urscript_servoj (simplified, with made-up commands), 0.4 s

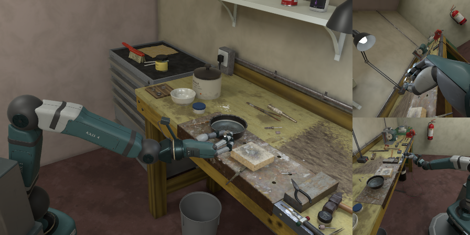R joints 72 4 114 -32 92, 284 -581 1095, 82 -57 9, -57 -82 2, 13, tips 15 32 124, 24 59 126, 6 60 125. Torso joints 372. Camera -562 -684 1627, 83 26 -49, 30 -95 1
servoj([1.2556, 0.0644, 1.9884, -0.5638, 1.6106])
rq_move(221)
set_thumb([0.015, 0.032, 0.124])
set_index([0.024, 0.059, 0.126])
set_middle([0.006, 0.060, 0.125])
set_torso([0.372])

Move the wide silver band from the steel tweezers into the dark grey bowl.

servoj([1.1811, 0.0742, 1.9048, -0.3663, 1.3382])
rq_move(255)
set_thumb([0.017, 0.051, 0.117])
set_index([0.022, 0.049, 0.122])
set_middle([0.005, 0.051, 0.121])
